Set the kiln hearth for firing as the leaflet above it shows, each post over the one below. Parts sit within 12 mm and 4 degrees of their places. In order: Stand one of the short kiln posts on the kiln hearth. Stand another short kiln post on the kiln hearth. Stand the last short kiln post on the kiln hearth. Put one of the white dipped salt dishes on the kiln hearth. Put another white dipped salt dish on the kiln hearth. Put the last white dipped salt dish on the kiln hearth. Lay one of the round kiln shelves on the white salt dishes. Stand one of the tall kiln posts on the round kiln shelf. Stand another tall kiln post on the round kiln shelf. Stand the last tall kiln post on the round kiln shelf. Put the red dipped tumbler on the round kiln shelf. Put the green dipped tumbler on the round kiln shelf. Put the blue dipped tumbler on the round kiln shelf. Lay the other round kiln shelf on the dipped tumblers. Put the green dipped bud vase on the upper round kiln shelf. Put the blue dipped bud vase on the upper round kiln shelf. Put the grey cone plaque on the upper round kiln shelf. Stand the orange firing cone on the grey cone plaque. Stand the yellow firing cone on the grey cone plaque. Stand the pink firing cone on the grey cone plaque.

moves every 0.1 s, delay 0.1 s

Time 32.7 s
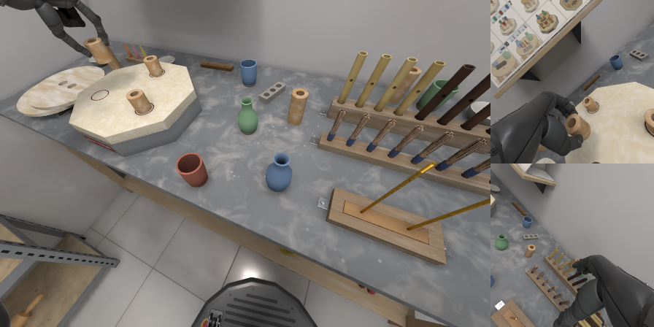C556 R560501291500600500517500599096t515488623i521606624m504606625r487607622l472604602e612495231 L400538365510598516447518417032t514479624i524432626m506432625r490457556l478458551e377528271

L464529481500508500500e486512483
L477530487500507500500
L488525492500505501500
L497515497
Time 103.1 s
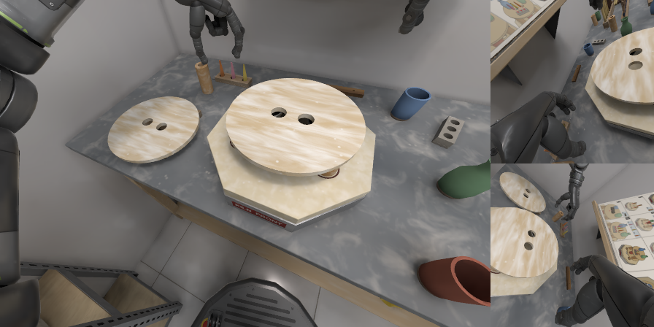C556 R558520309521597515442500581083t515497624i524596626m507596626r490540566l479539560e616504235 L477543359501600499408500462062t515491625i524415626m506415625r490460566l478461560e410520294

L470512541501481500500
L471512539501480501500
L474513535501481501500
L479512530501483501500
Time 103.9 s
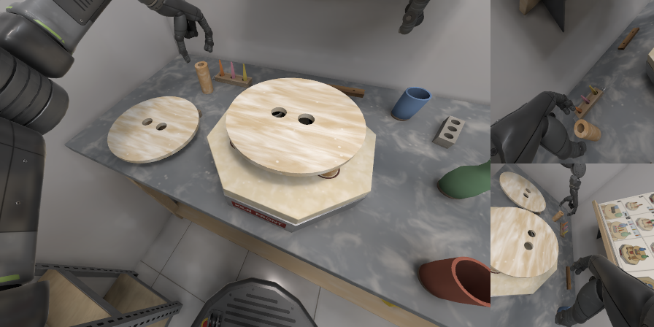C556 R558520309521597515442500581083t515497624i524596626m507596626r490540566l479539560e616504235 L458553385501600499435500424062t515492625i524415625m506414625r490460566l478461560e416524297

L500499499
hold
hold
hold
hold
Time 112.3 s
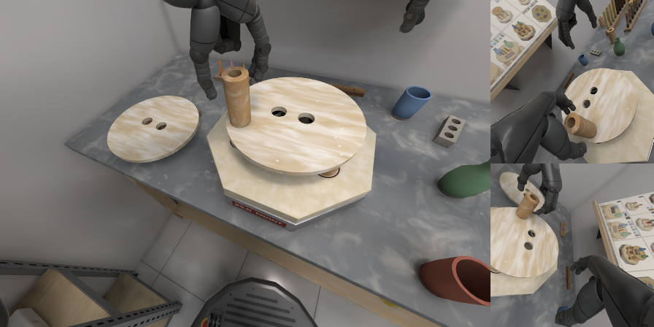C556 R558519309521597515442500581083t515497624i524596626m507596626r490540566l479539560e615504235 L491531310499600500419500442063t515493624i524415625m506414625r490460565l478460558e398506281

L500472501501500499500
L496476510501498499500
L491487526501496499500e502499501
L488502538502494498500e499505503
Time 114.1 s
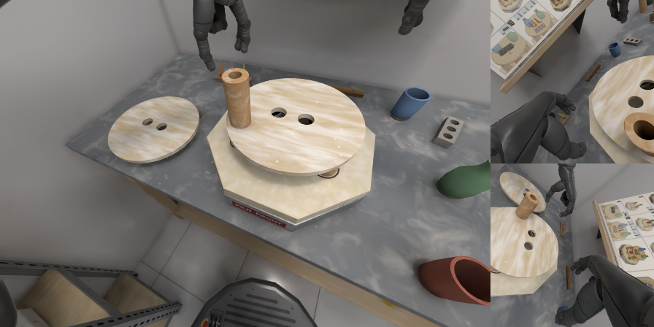C556 R558520310521597515442500581083t515497624i524596626m507596626r490540566l479539560e616504235 L485535338504600506431507428063t515493624i524415625m506414625r490460566l478460559e399511284

B494464481
B493454476
B491445471
B490441469
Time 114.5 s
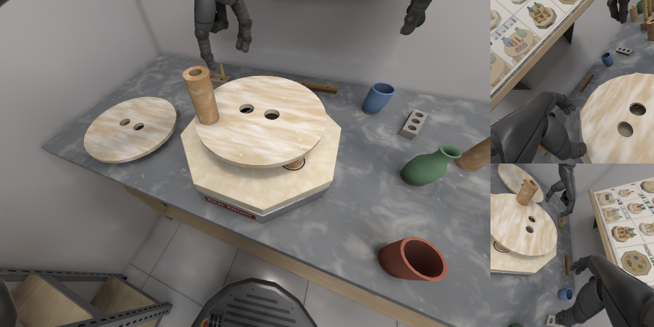C556 R559520309521597515442500581083t515497624i524596626m507596626r490540566l479539560e617504235 L486534338504600506431507428063t515493624i524415625m506414625r490460566l478460559e400511284

B489437467
B489436466
B489438466
B490442469
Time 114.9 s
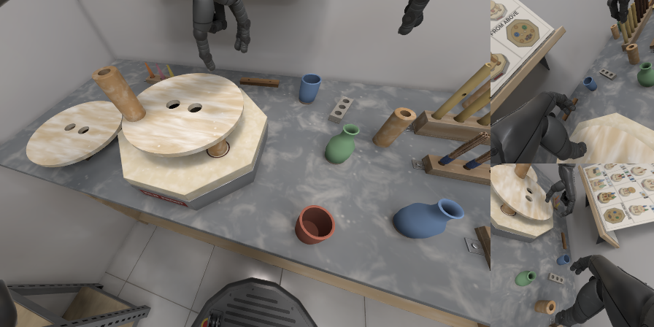C556 R558520309521597515442500581083t515497624i524596626m507596626r490540566l479539560e616504235 L485534338504600506431507428063t515493624i524415625m506414625r490460566l478460559e399511284

B492449473
B493458478
L496500501 B495468482
B497480489
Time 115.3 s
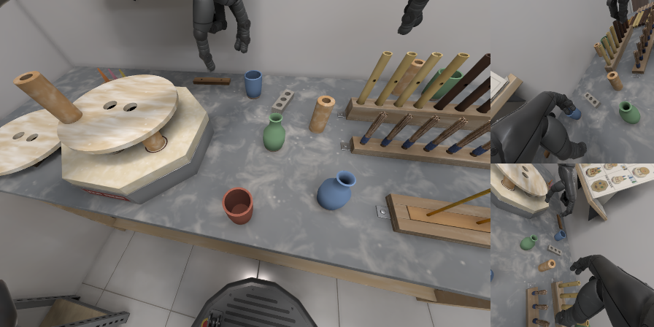C556 R558520310521597515442500581083t515497624i524596626m507596626r490540566l479539560e614504236 L485534338504600506431507428063t515493624i524415625m506414625r490460566l478460559e398511284

B499491495
B500492496
B502484491
B504471484
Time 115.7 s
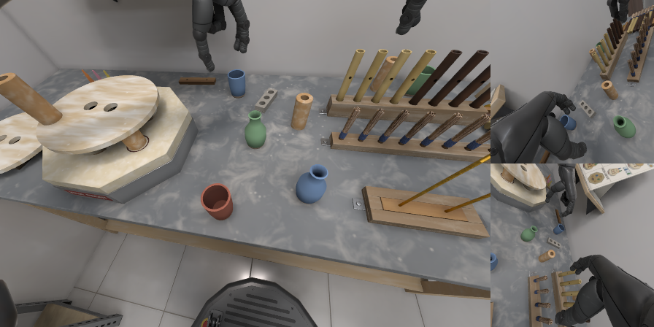C556 R557520310521597515442500581083t515497624i524596626m507596626r490540566l479539560e616504236 L485535339504600506431507428063t515493624i524415625m506414625r490460566l478460559e399511284

B504458477
B505448471
B505441468
B506436465
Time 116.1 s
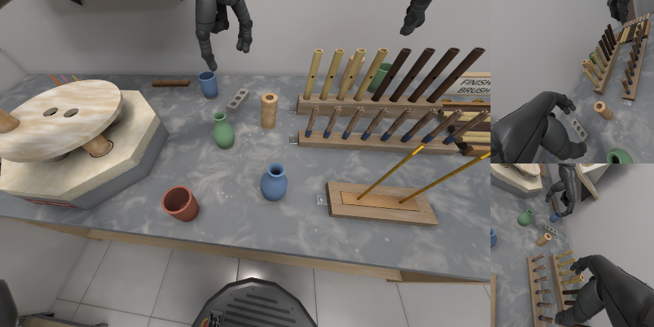C556 R559520310521597515442500581083t515497624i524596626m507596626r490540566l479539560e620504233 L486535338504600506431507428063t515493624i524415625m506414625r490460566l478460559e405511285

B506435465
B505437465
B505440466
B505447470
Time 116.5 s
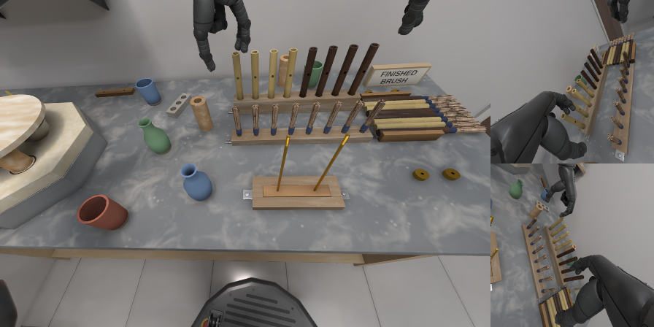C556 R558520310521597515442500581083t515497624i524596626m507596626r490540566l479539560e620504233 L485534338504600506431507428063t515493624i524415625m506414625r490460566l478460559e404511285

B504454474
B503463480
B503475486
B502488493
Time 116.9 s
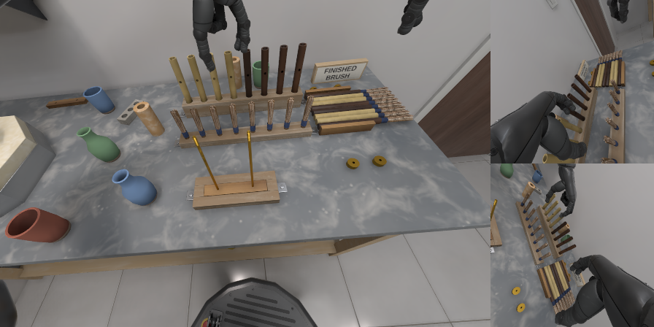C556 R557520310521597515442500581083t515497624i524596626m507596626r490540566l479539560e614504235 L485534338504600506431507428063t515493624i524415625m506414625r490460566l478460559e398511284

hold
hold
hold
hold
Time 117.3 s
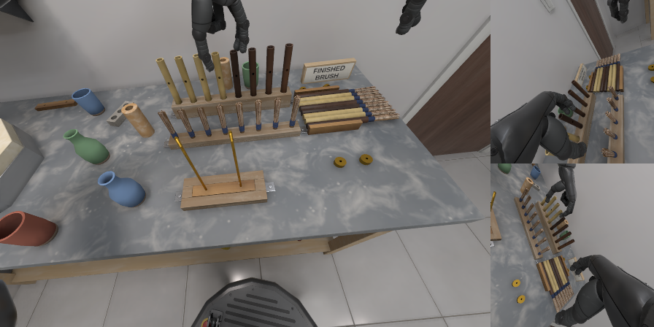C556 R557520310521597515442500581083t515497624i524596626m507596626r490540566l479539560e615503236 L485535339504600506431507428063t515493624i524415625m506414625r490460566l478460559e399511284

hold
hold
hold
hold
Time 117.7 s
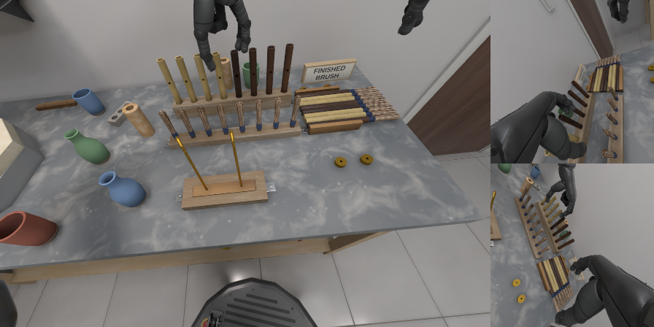C556 R558520310521597515442500581083t515497624i524596626m507596626r490540566l479539560e615504235 L485535338504600506431507428063t515493624i524415625m506414625r490460566l478460559e399511284

L498495507501498499500
L496492518502495499500
L494489531502493498500
L491488540502493498500
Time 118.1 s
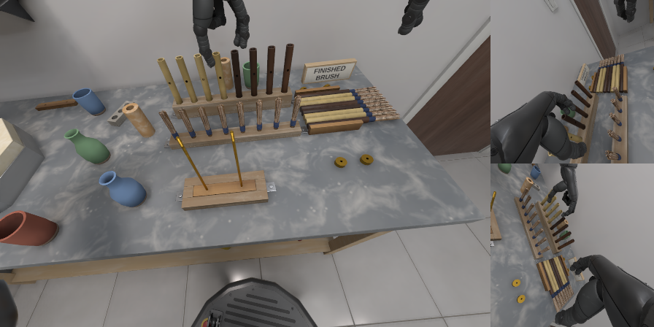C556 R558520310521597515442500581083t515497624i524596626m507596626r490540566l479539560e616504235 L485534341505600507432508427063t515493624i524415625m506414625r490460566l478460559e400511285

L490491548503493498500e517501510
L489495552503492498500e520501511
L489502553503492498500e521504512
L489509552503492498500
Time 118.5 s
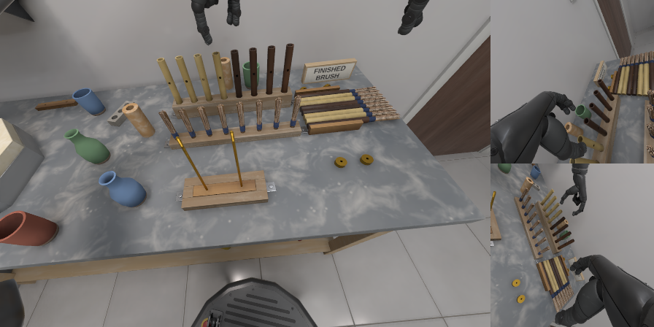C556 R558520310521597515442500581083t515497624i524596626m507596626r490540566l479539560e616504235 L481530360506599511441512420063t515493624i524415625m506414625r490460566l478460559e406511288

L489519550503492498500
L490527547503492498500
L492533539503492498500
L494536530503493498500
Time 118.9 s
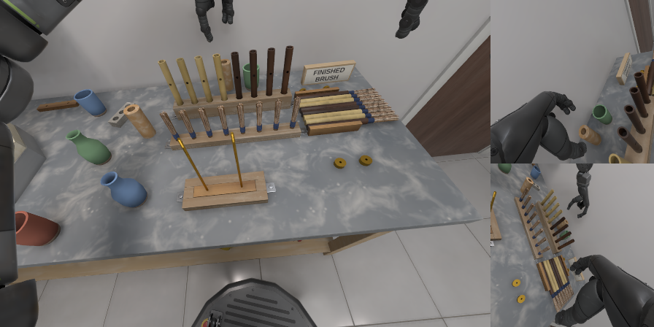C555 R558521310521597515442500581083t515497624i524596626m507596626r490540566l479539560e616504236 L477537381508599514450516415063t515493624i524415625m506414625r490460566l478460559e414516294

L496533518503494498500e502515505
L498526508503495499500
L499514501
L500505499
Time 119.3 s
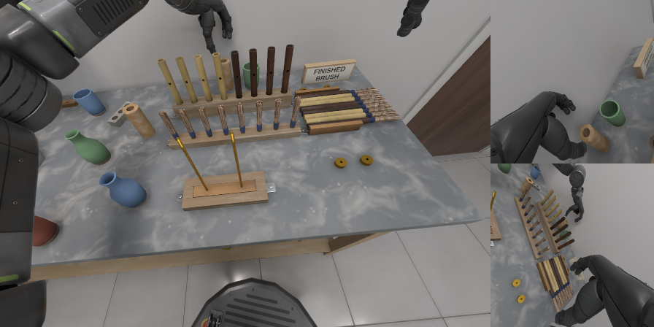C556 R558520310521597515442500581083t515497624i524596626m507596626r490540566l479539560e616504235 L475550390509598518458520411063t515493624i524415625m506414625r490460566l478460559e416522296

hold
hold
hold
L500507499t500495500i500505500m500505500
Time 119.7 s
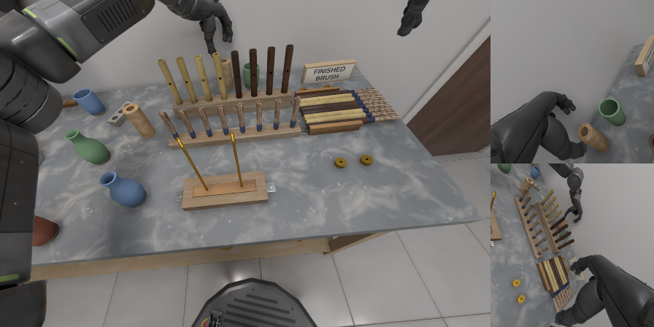C556 R558520310521597515442500581083t515497624i524596626m507596626r490540566l479539560e616504235 L475552390508598519459521411063t515493624i524415625m506414625r490460566l478460559e415522296

L500514498
L500520498t500495500i500505500m500505500
L500520498500500499500t500495500i500505500m500505500
L500521499t500496500i500505500m500505500
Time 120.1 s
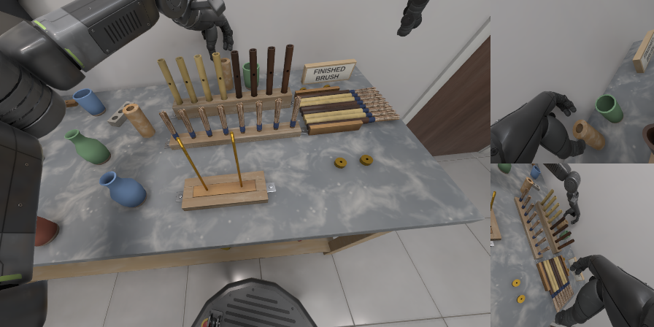C556 R558520310521597515442500581083t515497624i524596626m507596626r490540566l479539560e616504235 L475558390509598519459521411053t515488624i524420625m506419625r490460566l478460559e414525297

L500519499t500496500i500505500m500505500
L500511499t500496500i500505500m500505500
Lt500496500i500505500m500505500
Lt500496500i500505500m500505500
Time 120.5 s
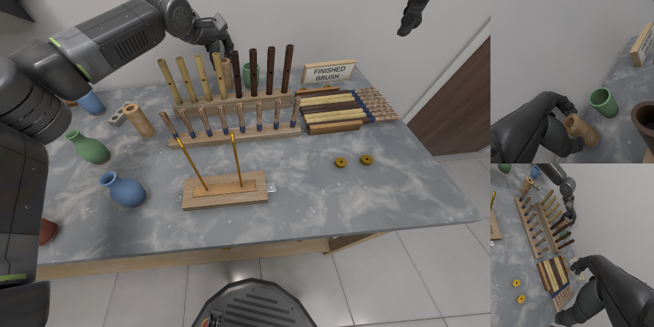C556 R558520310521597515442500581083t515497624i524596626m507596626r490540566l479539560e616504235 L475565390509598519459521411042t515483624i524426625m506426625r490460566l478460559e413528297

Lt500496500i500505500m500505500
Lt500496500i500505500m500505500
Lt499500500i500501500m500501500
Lt500494499i499502499m500502499r500500499l501500500
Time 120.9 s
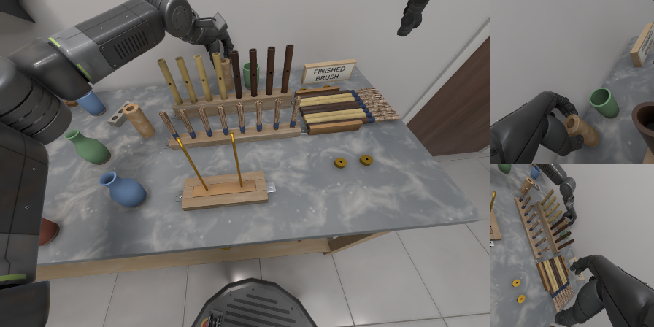C556 R558520310521597515442500581083t515497624i524596626m507596626r490540566l479539560e616504235 L475565390509598519459521411035t515480625i524430626m506430625r490460566l478460559e413528297

Lt501488498i499504499m500504498r500500497l501500498
Lt501485497i499507498m500506498
L500499498r500500497l501500497
Lt501486497i499508498m500508498r500500497
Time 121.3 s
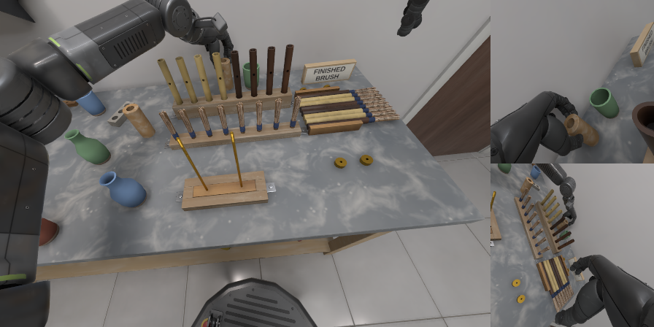C556 R558520310521597515442500581083t515497624i524596626m507596626r490540566l479539560e616504235 L475565390509598519459521411033t515478624i524431625m506430625r490460563l479460557e413528297

Ll501500498
Lr500500497l500500498
Ll500500498
hold
Lr500499497l500499498
L499497499
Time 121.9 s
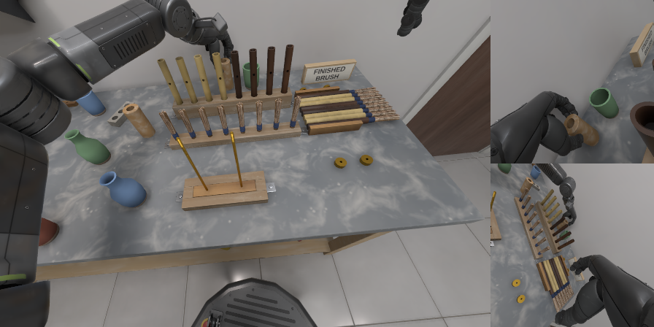C556 R558520310521597515442500581083t515497624i524596626m507596626r490540566l479539560e616504235 L475565390509598519459521411032t515478624i524431625m507431625r490460560l479460554e413528297

L499488499
L497477497r500499499l500499498e503489500
L494462492500500500500e499482496
L488454487e494480493
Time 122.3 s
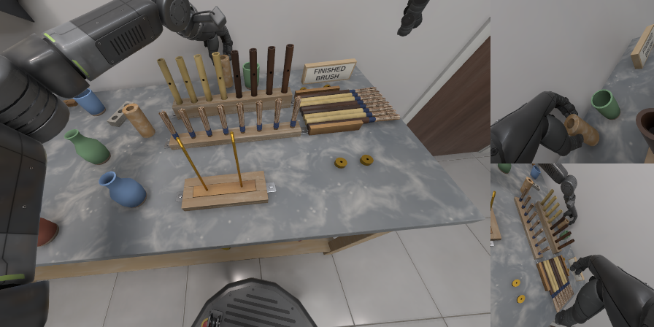C556 R558520310521597515442500581083t515497624i524596626m507596626r490540566l479539560e616504235 L475561390509598519459521411032t515478624i524431625m507431625r490459557l478459552e413526296

L484449482i499507499r499499499e489480490
L481449478e486480488
L480449475e484481487
L480451472e484482485
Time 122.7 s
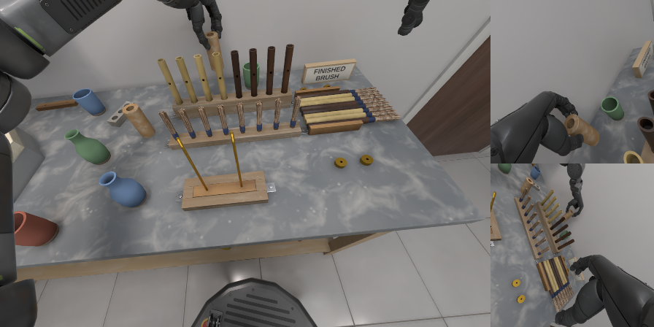C556 R558520309521597515442500581083t515497624i524596626m507596626r490540566l479539560e616504235 L470545385509598519459521411032t516478624i524431625m507431625r490458556l478458551e408518292

L481452469e484482484
L481455466499500501500
L482458463
L482461460
